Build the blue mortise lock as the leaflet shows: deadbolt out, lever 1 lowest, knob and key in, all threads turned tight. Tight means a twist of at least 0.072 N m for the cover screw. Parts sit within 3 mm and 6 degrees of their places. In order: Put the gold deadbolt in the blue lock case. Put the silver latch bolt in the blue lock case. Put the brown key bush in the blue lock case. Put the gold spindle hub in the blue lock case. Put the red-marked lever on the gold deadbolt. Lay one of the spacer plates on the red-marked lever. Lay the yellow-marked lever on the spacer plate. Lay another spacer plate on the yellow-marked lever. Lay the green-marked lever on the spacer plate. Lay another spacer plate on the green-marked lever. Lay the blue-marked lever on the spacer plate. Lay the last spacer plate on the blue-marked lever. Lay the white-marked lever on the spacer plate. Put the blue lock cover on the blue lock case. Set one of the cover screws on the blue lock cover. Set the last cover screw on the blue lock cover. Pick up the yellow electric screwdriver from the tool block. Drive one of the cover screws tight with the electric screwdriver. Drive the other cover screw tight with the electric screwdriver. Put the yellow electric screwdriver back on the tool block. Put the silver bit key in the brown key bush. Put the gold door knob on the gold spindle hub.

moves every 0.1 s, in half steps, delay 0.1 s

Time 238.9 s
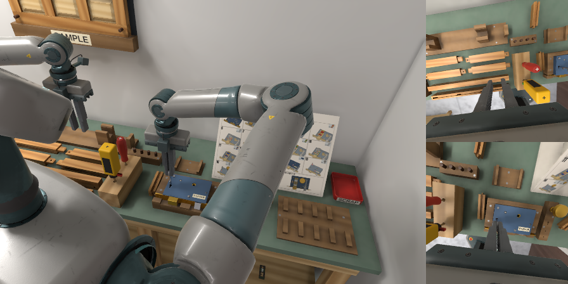C539 R473672416500600500598500478004e544580376 L397646438500600499598500479024e315583419

R499510497500504500500
R499516497
R500522496
R501524496e495516507
R501520496e496510505
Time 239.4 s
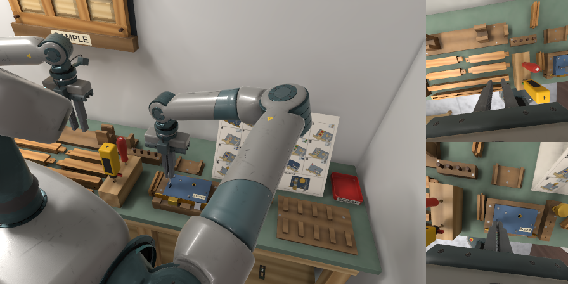C539 R472676415500600500597500476004e543582376 L397646438500600499598500479024e315583419

R501514498
R501508498
hold
hold
hold
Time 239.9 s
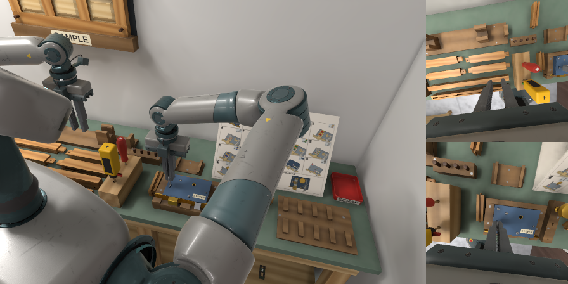C539 R473678416500600500597500477004e543583377 L397646438500600499598500479024e315583419

R501504496
R501508496
R501510496
R501510496
hold
hold
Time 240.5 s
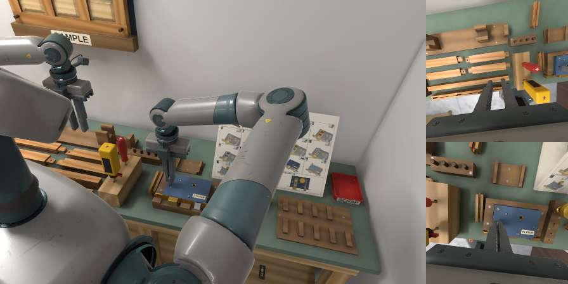C539 R473680415500600500597500476004e543584377 L397646438500600499598500479024e315583419

hold
hold
R499498497500500500514
hold
hold
hold
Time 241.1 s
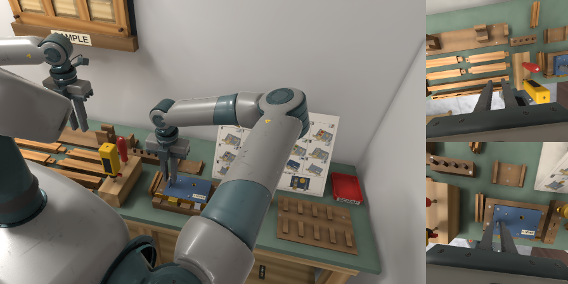C539 R472680415500600500597500477018e543584377 L397646438500600499598500479024e315583419

hold
hold
R501490498
R501480498
R503468499
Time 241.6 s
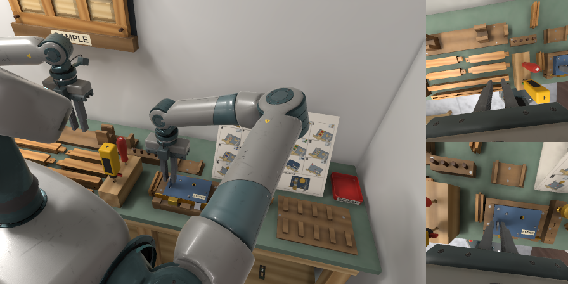C539 R472679415500600500597500477018e543584377 L397646438500600499598500479024e315583419

R505462498
R520464497
R541470499
R574482502
R601490504500500500537e566500456
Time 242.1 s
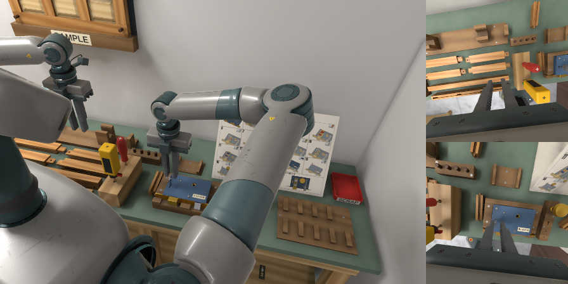C539 R476673416500600500597500477018e547581374 L397646438500600499598500479024e315583419

R622496506e576504447
R630498507500498500500e575502443
R632498507
R634498508
R634498508
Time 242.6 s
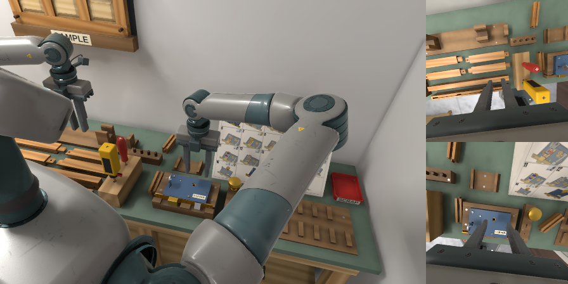C539 R498672417500600500597500477055e560581364 L397646438500600499598500479024e315583419

R632500507
R620510505500498500500
R604520503e541522460
R570528501e523520479
R540530500
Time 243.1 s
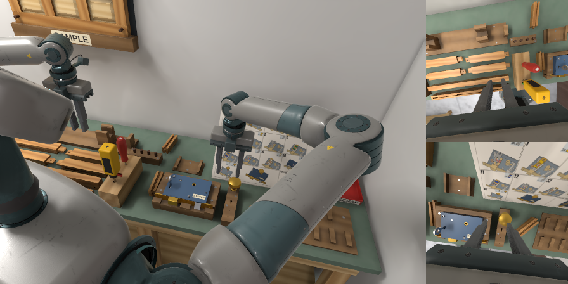C539 R526674419499600499598501478055e574585352 L397646438500600499598500479024e315583419

R515522499
hold
hold
hold
hold
hold
